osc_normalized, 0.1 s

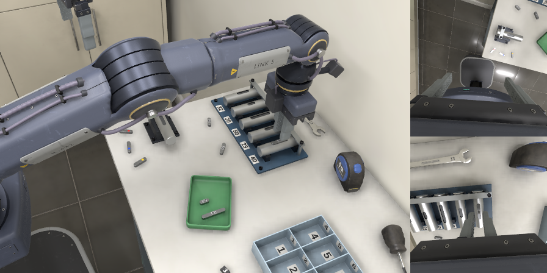R 672 -295 74, 0 0 -100, -16 -99 0, 17. L 377 7 256, 0 0 -100, 0 -100 0, 110. Camera 199 -710 699, 38 57 -73, 84 -54 2

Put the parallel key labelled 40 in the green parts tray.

[0.001, -0.001, -0.037, 0.000, 0.000, 0.000, 0.70, 0.000, 0.000, 0.000, 0.000, 0.000, 0.000, -1.00]
